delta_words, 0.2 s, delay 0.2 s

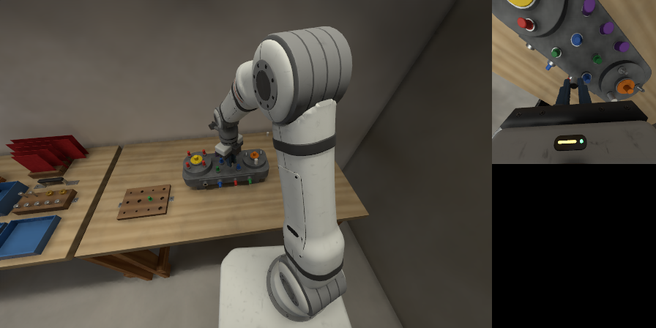R -62 555 485, 0 100 -1, 60 1 80, 14. Base. Head -3 49. Camera 725, 0 76 65, 100 0 0

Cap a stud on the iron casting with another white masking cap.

R right 53 up 14 away 74 tipaway 0 close 1 B500500500
